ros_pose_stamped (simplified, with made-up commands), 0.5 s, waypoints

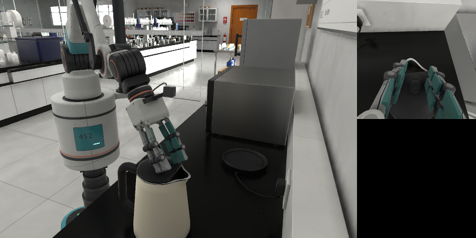R 750 179 235, 52 25 -82, 44 -90 1, 46. Camera 1241 11 540, -87 34 -36, 36 93 0
pose: {position: {x: 0.7496, y: 0.1794, z: 0.2355}, orientation: {x: -0.928, y: -0.217, z: -0.295, w: 0.065}}
gripper: {position: 0.0456}

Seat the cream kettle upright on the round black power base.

pose: {position: {x: 0.7108, y: 0.1622, z: 0.2755}, orientation: {x: -0.950, y: -0.065, z: -0.304, w: 0.007}}
gripper: {position: 0.0528}
